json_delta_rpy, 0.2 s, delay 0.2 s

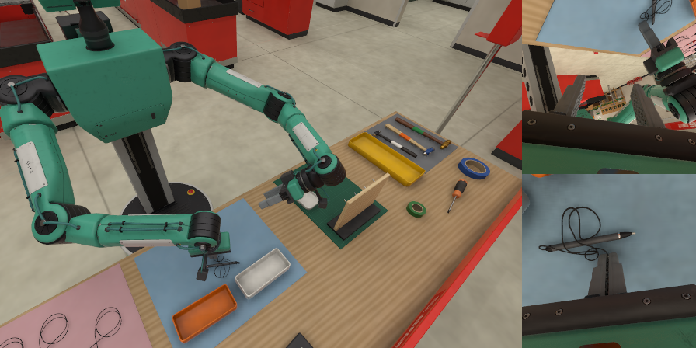R 661 12 18, -13 8 -99, -47 -88 -1, 1. L 664 206 158, -43 -68 -59, 54 -72 44, 60. Camera 1012 -112 779, -52 44 -73, 60 80 5

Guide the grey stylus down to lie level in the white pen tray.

{"right": {"position": {"x": 3.4, "y": 2.6, "z": 40.8}, "rotation": {"roll": 0.8, "pitch": -2.6, "yaw": 0.5}, "grip": 0.03}, "left": {"position": {"x": -3.0, "y": -7.6, "z": -0.6}, "rotation": {"roll": -1.5, "pitch": 2.2, "yaw": 2.7}}}
